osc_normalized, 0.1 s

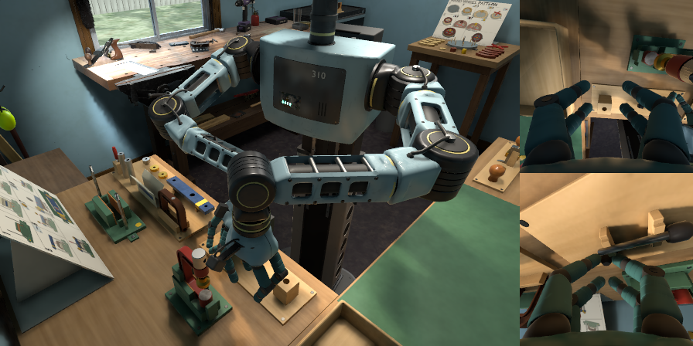R 446 -41 33, 42 -27 -86, 54 84 0, 12, tips 18 -14 131, 19 14 131, -19 10 129, -19 -9 130. L 547 139 151, 0 0 -100, -13 -99 0, 42, tips 19 29 131, 19 -29 131, -19 -29 131, -19 28 131. Base. Camera 858 373 657, -67 -47 -57, -57 82 0

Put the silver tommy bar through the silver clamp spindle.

[0.001, 0.000, 0.042, 0.000, 0.000, 0.000, 1.00, 0.000, 0.000, 0.000, 0.000, 0.000, 0.000, 0.000, 0.000, 0.000, 0.000, 0.000, 0.000, 0.000, 0.000, 0.000, 0.000, 0.000, 0.000, 0.40, 0.000, -0.012, 0.000, 0.000, 0.015, 0.000, 0.000, 0.017, 0.000, 0.000, -0.014, 0.000, 0.000, 0.000, 0.000]
